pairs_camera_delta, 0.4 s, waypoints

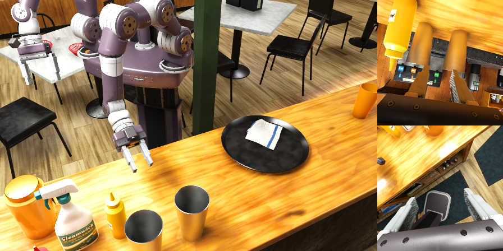R -523 -166 1073, 15 95 28, -99 14 5, 94. L -144 121 919, 46 82 -33, 85 -31 43, 43. Camera 1802, 0 -78 -62

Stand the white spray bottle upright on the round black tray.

R: position x=+0 y=+0 z=+0 rotation rx=+0.0 ry=+0.0 rz=-0.1 | L: position x=-100 y=+11 z=-30 rotation rx=-1.8 ry=+6.8 rz=+2.8
